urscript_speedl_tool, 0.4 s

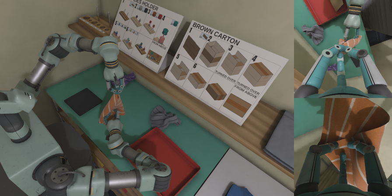R -146 884 722, -20 15 97, -51 -86 3, 29, tips 0 -22 147, 19 11 146, -20 11 146. L -110 661 689, 10 99 -6, -67 2 -75, 0, tips 0 8 147, 7 2 148, 3 -8 144. Base. Camera 1043, 4 71 70, 100 -6 0

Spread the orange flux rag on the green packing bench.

speedl(in_tool([-0.004, -0.003, -0.016, -0.01, 0.05, 0.00]), a=5) # right
rq_move(201) # right
set_thumb([0.000, -0.003, 0.000]) # right
set_index([0.003, 0.003, 0.000]) # right
set_middle([0.000, 0.003, 0.000]) # right
speedl(in_tool([-0.019, 0.000, -0.002, 0.06, 0.17, 0.00]), a=5) # left
rq_move(181) # left
set_thumb([0.000, 0.000, 0.000]) # left
set_index([0.000, 0.000, 0.000]) # left
set_middle([0.000, 0.000, 0.000]) # left
set_base([0.000, 0.000, 0.000])
